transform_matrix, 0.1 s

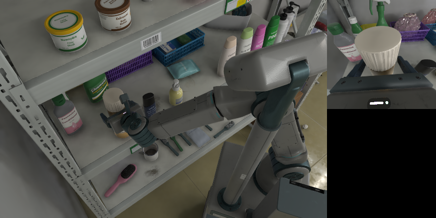R 14 615 137, 51 72 -47, 82 -58 0, 94. Camera -460 243 898, 56 22 -80, 33 -94 -3
matrix: 0.267 0.818 0.510 0.014 0.384 -0.576 0.722 0.615 0.884 0.003 -0.468 0.137; gripper: 0.094

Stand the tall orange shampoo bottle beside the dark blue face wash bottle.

matrix: 0.266 0.818 0.510 0.014 0.383 -0.575 0.722 0.615 0.884 0.003 -0.467 0.137
